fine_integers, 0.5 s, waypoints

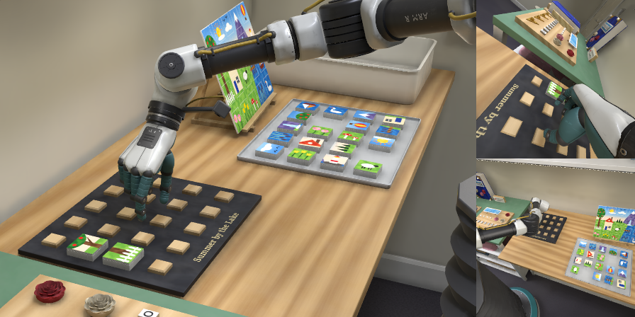R 340 -613 69, 0 -1 -100, 84 54 -1, 35, tips 15 12 124, 15 82 125, 6 43 74, -10 40 66, -21 39 59. Base. Camera 795 437 686, -46 -78 -42, -87 50 3
33988,-61338,6887,15073,27551,-120,3531,1457,1215,12439,1517,8150,12534,624,4343,7429,-988,4024,6612,-2120,3947,5893,0,0,0

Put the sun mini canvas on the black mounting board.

25913,-61444,6850,6113,30857,52,3608,1471,1271,12439,1519,8168,12535,625,4344,7440,-995,4015,6566,-2183,3960,5850,2,-10,4
